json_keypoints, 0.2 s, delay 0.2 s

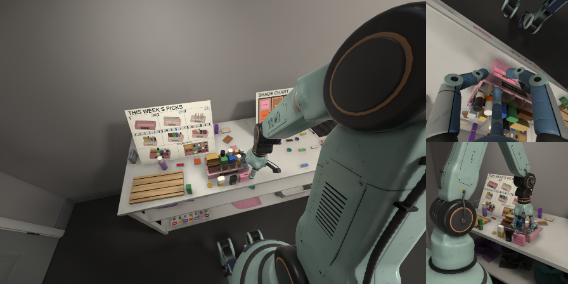R 321 -66 92, 0 0 -100, 0 100 0, 37, tips 0 -26 146, 23 13 147, -23 13 147. Base. Camera 48 191 693, 62 -16 -77, -25 -97 0
{"arm": {"points": [320.7, -66.1, 211.7, 320.8, -94.5, 91.6, 320.9, -37.1, 91.8], "thumb": [0.0, -26.4, 146.3], "index": [23.3, 13.4, 146.7], "middle": [-23.4, 13.2, 146.7]}, "base": [0.0, 0.0, 0.000]}

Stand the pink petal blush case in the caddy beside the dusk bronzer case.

{"arm": {"points": [319.8, -64.8, 181.2, 319.9, -93.3, 61.2, 320.0, -35.7, 61.3], "thumb": [0.0, -26.5, 146.3], "index": [23.4, 13.6, 146.6], "middle": [-23.5, 13.3, 146.7]}}
